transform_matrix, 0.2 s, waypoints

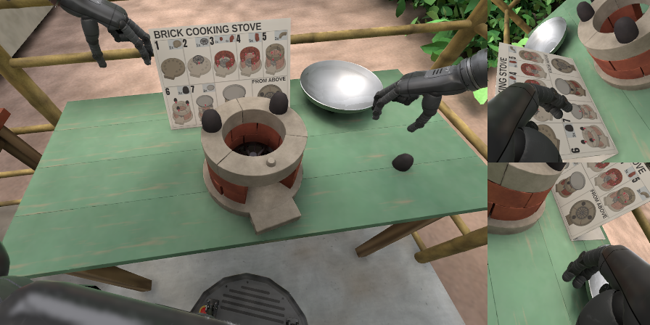R 536 -249 968, 1 0 -100, 43 90 0, 61, tips 15 8 124, 24 85 125, 6 85 125, -10 41 66, -22 39 60. L 519 383 1059, 0 0 -100, -37 93 0, 85, tips 15 4 125, 24 -96 126, 6 -96 125, -10 -40 66, -21 -39 60. Base. Head 11 52. Camera 98 16 1341, 56 12 -82, 20 -98 -1
right matrix: -0.903 0.429 0.008 0.536 0.429 0.903 -0.004 -0.249 -0.009 0.000 -1.000 0.968; gripper: 0.061; thumb: 0.015 0.008 0.124; index: 0.024 0.085 0.125; middle: 0.006 0.085 0.125; ring: -0.010 0.041 0.066; little: -0.022 0.039 0.060
left matrix: -0.929 -0.370 -0.003 0.519 -0.370 0.929 0.001 0.383 0.002 0.002 -1.000 1.059; gripper: 0.085; thumb: 0.015 0.004 0.125; index: 0.024 -0.096 0.126; middle: 0.006 -0.096 0.125; ring: -0.010 -0.040 0.066; little: -0.021 -0.039 0.060
base: 0.000 0.000 0.000
head: 0.200 0.899

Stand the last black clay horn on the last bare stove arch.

right matrix: -0.903 0.430 0.007 0.539 0.429 0.903 -0.008 -0.309 -0.010 -0.004 -1.000 0.931; gripper: 0.062; ring: -0.010 0.040 0.066; little: -0.021 0.039 0.060
left matrix: -0.929 -0.370 -0.003 0.519 -0.370 0.929 0.003 0.383 0.002 0.004 -1.000 1.059; thumb: 0.015 0.004 0.124; index: 0.024 -0.097 0.126; ring: -0.010 -0.040 0.065
